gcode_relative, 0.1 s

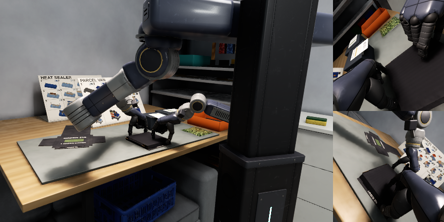R 388 103 35, 14 17 -98, 64 74 22, 32, tips 13 16 124, 15 82 125, 7 44 74, -10 40 66, -22 40 59. L 514 182 25, 0 2 -100, -42 91 2, 47, tips 14 -4 125, 14 -89 125, 6 -44 73, -10 -41 65, -22 -39 59. Base. Camera -548 382 363, 93 -30 -20, -30 -95 4

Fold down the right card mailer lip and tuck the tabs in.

T1 G91 G1 X2.4 Y1.7 Z-0.2 A-0.6 B0.8 C0.0 S35.7
T1 M100 (thumb) 0.6 -2.3 0.2
T1 M100 (index) 0.0 1.3 0.0
T2 G91 G1 X0.0 Y0.0 Z0.0 A0.0 B0.0 C0.0 S48.9
